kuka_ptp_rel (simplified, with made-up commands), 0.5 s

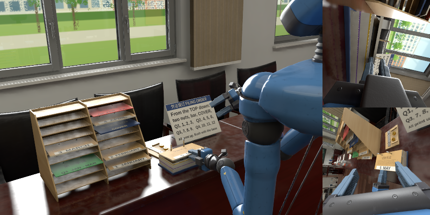R joints 4 32 121 50 -105 -150, 589 -87 1031, 49 70 -51, 25 -68 -69, 94. L joints -27 -5 115 -48 -36 134, 583 71 843, 99 -1 -11, 11 -1 99, 17. Torso joints 501. Base. Camera -483 953 1509, 79 -53 -30, -57 -82 -3

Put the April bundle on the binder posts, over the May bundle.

R: PTP_REL {A1 0.01, A2 0.01, A3 -0.06, A4 0.01, A5 0.02, A6 -0.03}
L: PTP_REL {A1 11.39, A2 0.96, A3 7.66, A4 20.41, A5 0.26, A6 -20.46}
L: GRIP(20.4)
